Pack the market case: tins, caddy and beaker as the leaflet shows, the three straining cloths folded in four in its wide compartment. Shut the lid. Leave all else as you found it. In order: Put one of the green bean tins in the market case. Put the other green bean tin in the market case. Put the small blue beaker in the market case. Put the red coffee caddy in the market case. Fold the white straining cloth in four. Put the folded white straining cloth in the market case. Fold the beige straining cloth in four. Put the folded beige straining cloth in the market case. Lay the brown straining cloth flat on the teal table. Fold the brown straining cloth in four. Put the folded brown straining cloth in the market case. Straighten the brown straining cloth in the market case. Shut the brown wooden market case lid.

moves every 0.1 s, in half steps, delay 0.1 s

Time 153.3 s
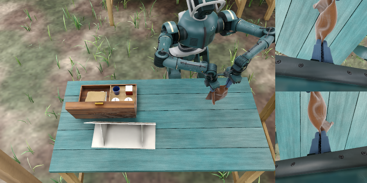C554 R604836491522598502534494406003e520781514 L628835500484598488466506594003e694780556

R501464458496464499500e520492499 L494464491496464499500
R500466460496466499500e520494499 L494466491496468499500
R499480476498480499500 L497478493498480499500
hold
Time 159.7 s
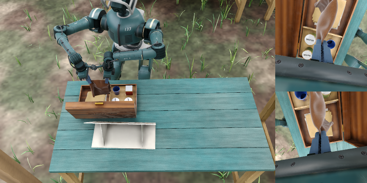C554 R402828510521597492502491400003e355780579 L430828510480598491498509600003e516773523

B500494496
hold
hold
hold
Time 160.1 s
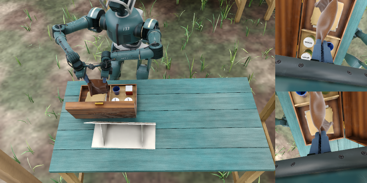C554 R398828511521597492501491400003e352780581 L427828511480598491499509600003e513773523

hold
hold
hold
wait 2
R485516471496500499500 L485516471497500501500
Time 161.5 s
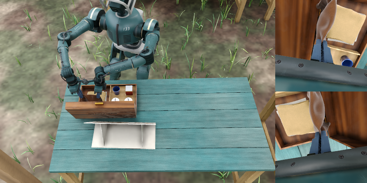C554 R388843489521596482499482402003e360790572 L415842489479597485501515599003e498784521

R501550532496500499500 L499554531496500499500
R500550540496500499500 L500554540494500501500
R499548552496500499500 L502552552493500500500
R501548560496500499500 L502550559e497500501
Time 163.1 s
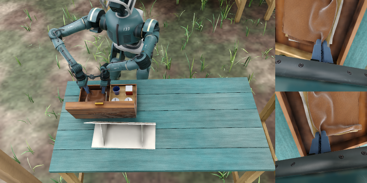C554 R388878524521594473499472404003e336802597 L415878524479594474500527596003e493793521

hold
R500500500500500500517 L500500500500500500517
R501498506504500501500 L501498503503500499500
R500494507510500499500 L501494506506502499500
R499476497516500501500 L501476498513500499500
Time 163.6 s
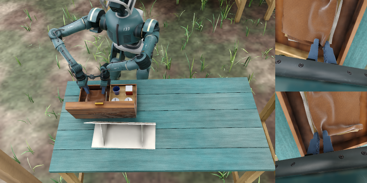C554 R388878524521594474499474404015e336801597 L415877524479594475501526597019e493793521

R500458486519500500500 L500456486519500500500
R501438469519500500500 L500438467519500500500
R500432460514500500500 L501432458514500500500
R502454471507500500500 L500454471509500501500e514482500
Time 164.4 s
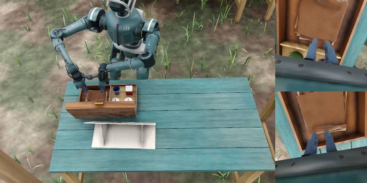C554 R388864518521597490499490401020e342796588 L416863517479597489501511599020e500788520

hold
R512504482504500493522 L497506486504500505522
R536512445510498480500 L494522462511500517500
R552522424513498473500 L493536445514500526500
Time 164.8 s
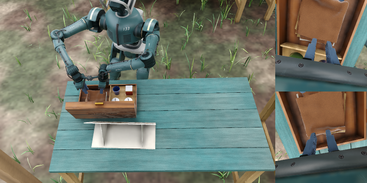C554 R389864515525597492499492400030e343797587 L415864515476597491501509600029e500789520

R552530431513498473500e571544434 L493542445515502529500
R538536453509500482500 L494542462510502521500
R521544475503500492500 L493542481
R510548492 L493544493
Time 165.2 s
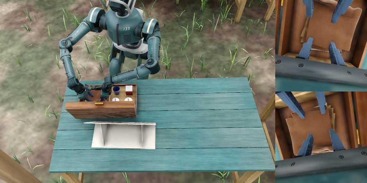C554 R399871502540592500500501400042e358806574 L414873505460592501501500600042e507801518

R504544498 L494542498
R503532499 L497532501
R502516501 L500514500
hold
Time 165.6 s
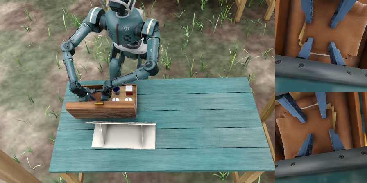C554 R400879501540591500500500400042e361812572 L413880505460592500501500600042e505807519

hold
hold
hold
R487500498501500506500
R472502499501500513500
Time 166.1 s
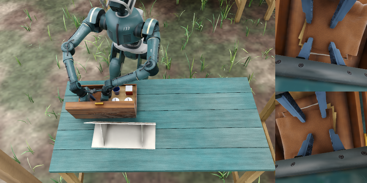C554 R400880501540592500500500400042e361812572 L413880505460591500501500600042e505807518

R468502498499500516500
R469504499499500516500
R469504499502502516500
R467504500501500517500e501480498
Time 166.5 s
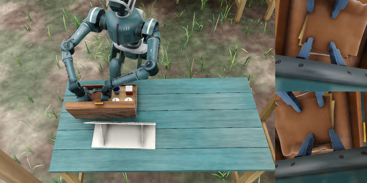C554 R393880501529596500499500400042e360810572 L413880505460591500501500600042e505807518

R467504500500500519500
R468506501500500519500
R468508501501500520500
R468506498501500517500
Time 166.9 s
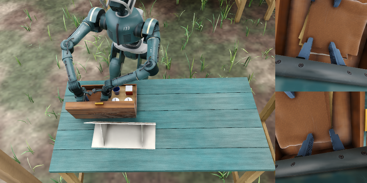C554 R386881501516599500499500400042e361807572 L412880505459591500501500600042e505807519

R482504498500500512500
hold
R500500500
hold
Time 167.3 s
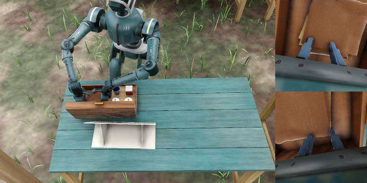C554 R383881501509600500499500400042e361806571 L413880505460591500501500600042e505807519

R499494502501500498500 L502498501501500498528
R499464509500500493500 L508464505500500488500
R498430518502500487500 L515426510500498478500
R492416531500504486500 L514402512500494478500e489422502
R489426543499510487500e445456548 L514402504499486483500
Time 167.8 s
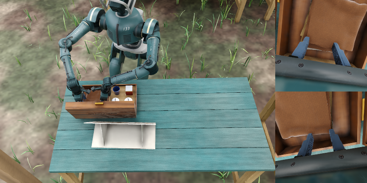C554 R382871504515599500499500400042e354800576 L415869506469595500500500600069e504796518

R482444557501520491500 L510402492496472495500
R477456568502526497500 L505400484494460506500
R472468575501530498500 L505402482493456510500
R471474577500534500500 L503402481492454512500e520442513
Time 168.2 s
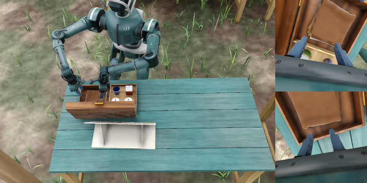C554 R379861515520598498486500401042e344794586 L417851505472596492481503598070e506786520

R471478581502534501500 L504402479492454512500e515440517
R471478581502532501500 L505402477492454512500e511442519
R469478580502532501500 L505402477492454512500e506446520
R469478580502534501500 L505402477492454512500e502448523
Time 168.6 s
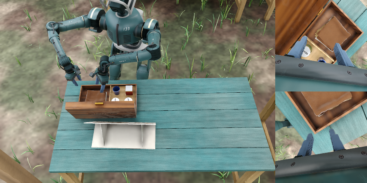C554 R372854535518598492459500409042e331789609 L418826500469592474445505583070e510770524

R469478580502534501500 L508404469492452512500e496450524
R469478580502534501500 L510410456491448511500
R469478580503532502500 L513426437492446509500
R469478580503532502500 L514442421494446506500
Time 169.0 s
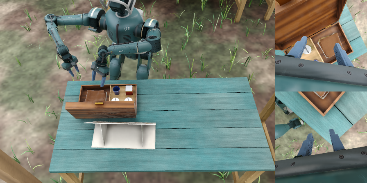C554 R366850550515598488439500421042e327790625 L420808493473588460421503561070e508763528

R469478580502534501500 L516454410495446504500
R469478580502534501500 L514460409495446504500
R469478580502532501500 L514464409495448504500
R471480574502530501500 L514468413495452504500
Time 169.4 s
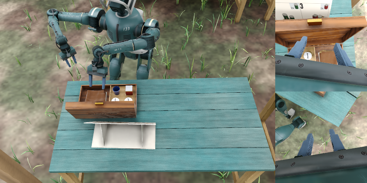C554 R360845568511598486421500439042e327794645 L423797475489585449403501524070e498761530

R481488547502520501500 L510480444496470502500
R494496517 L504492479497490501500
hold
hold
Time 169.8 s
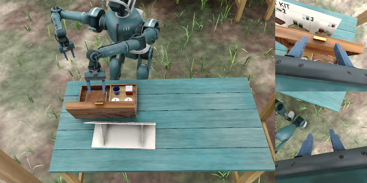C554 R356843578509598485413500451042e329799657 L425792463499584446400499500070e487763532

hold
hold
L500538486500498500497e499510494
L499576473e498528484
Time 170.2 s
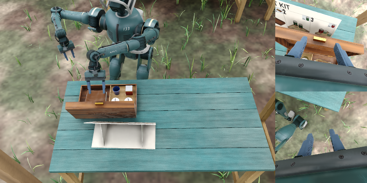C554 R356843578509599485413500451042e329799657 L425792463499584446400500501070e487763532

L496590469499500497500e495538482
L497580472
L498562484
L500544493
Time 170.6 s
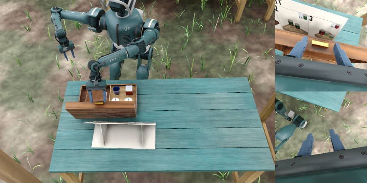C554 R356843578509599485413500451042e329799657 L424809457501584446400501500067e486770529

L501524498
L500508500
hold
hold
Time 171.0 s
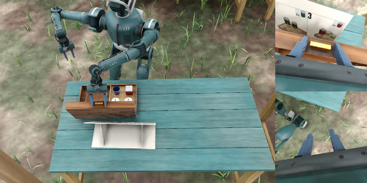C554 R356843578509599485413500451042e329799657 L424815456501584445400500500067e487773527

L500500500500500500479
hold
hold
hold
hold
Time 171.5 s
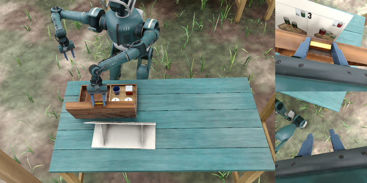C554 R356843578509599485413500451042e329799657 L425815456501584445400501499050e487773527

L498500499500500500500
L498500499500500500495
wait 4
L499494521
L498486544
L497482570e529460510
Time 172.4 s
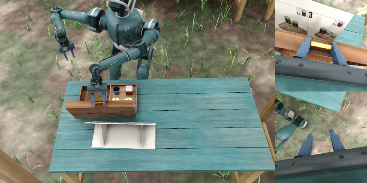C554 R356843578509599485413500451042e329799657 L425814459500583445400500499050e488772527

L497480589e532454514
L497486603e531456515
L496494609e525462516
L494504611e515468517
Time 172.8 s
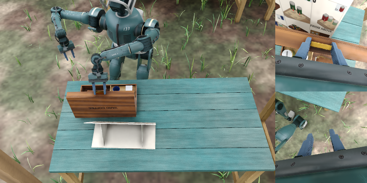C554 R356842578509599485413500451042e329799657 L425812477500583445400499499050e496763529

L494512611e508472517
L493522610e500478514
L494532608e491482513
L494542604e483488511
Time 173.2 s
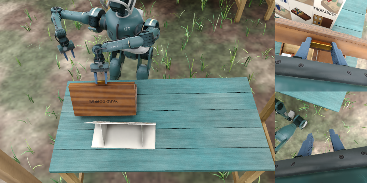C554 R356842578509599485413500451042e329799657 L425816500500583445400500499050e499757533

R499502502 L495550599e476494511
L495558592e468500508
L494564587e460506507
L494574579e452514504
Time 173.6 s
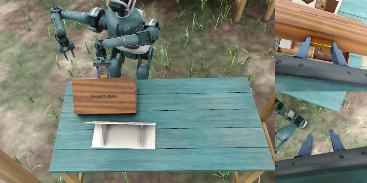C554 R356843578509599485413500451042e329799657 L425828520500583445400500500050e495756535

L495582573e446522503
L496590564e441530502
L496594554e438538503
L495588540e443542503
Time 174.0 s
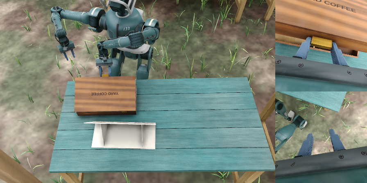C554 R356843578509599485413500451042e329799657 L425846535500583445400500499050e483760535

L496578528
L498562518
L498550511
L498538506
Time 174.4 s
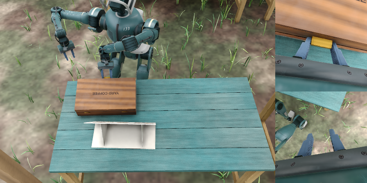C554 R356843578509599485413500451042e329799657 L425861541500584445400500500050e473768536

L498528503
L497520501
L498516499
L498512499
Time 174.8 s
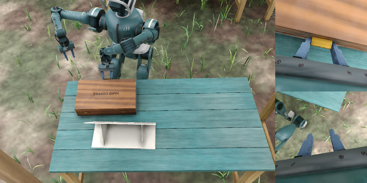C554 R356843578509599485413500451042e329799657 L425867542500584445400500500050e470773535

L498510499e500516493
L498508499e503522488
L499506497e505520489
L498504496
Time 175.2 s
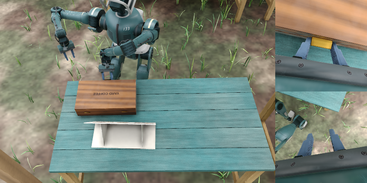C554 R356843578509599485413500451042e329799657 L425869542500584446400500500050e470776534

L498504496
L498504496
L498504496
L498504496
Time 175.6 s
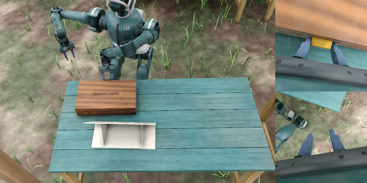C554 R356843578509599485413500451042e329799657 L425870542500584446400500500050e470778533

hold
L498502496
L498502496
L498502496
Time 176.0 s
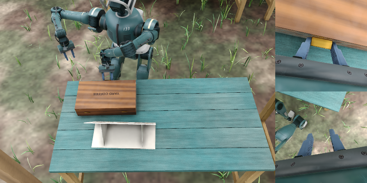C554 R356843578509599485413500451042e329799657 L425871542500584446400500500050e470779533

L498502496
L498504496
hold
hold
L498502499500500500518
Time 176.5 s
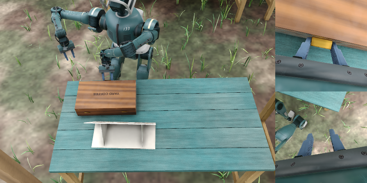C554 R356843579509599485413500451042e329799657 L425871543500584446400500500050e470779533

hold
L499500502
L501498506
L500494519e497512498
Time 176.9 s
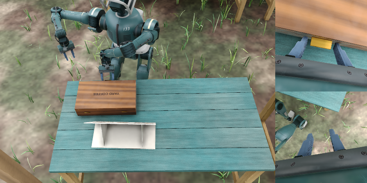C554 R356843578509599485413500451042e329799657 L425871543500584446400500500068e470779533

L499486535e496520495
L499466545506500499500
L500446548513500499500
L499430545519500500500
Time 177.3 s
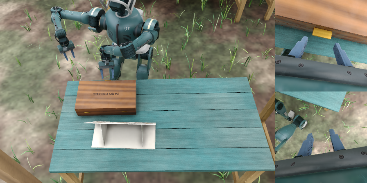C554 R356843578509599485413500451042e329799657 L424866550500585448400500500068e469781533

L500420540522500500500
L500416540522500500500
L499422538522498500500
L499454523
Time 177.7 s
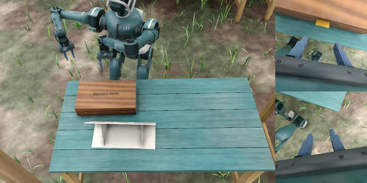C554 R356843578509599485413500451042e329799657 L424846561500593464400500500068e477773531

L500484507504500501500
hold
hold
hold
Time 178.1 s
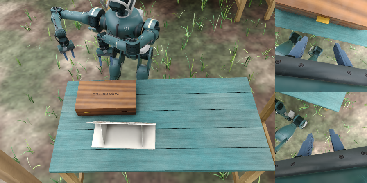C554 R356843578509599485413500451042e329799657 L424844562500594466400500500068e478772531

hold
hold
hold
hold
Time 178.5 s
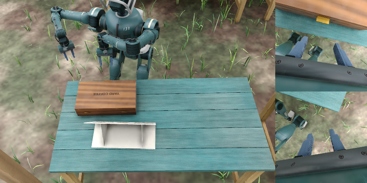C554 R356843578509599485413500451042e329799657 L424844562500594466400500500068e478772531

hold
hold
hold
hold
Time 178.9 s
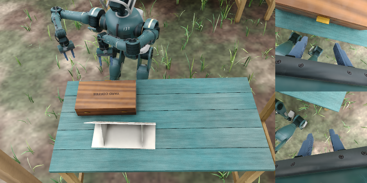C554 R356843578509599485413500451042e329799657 L424844562500594466400500500068e478772531

done
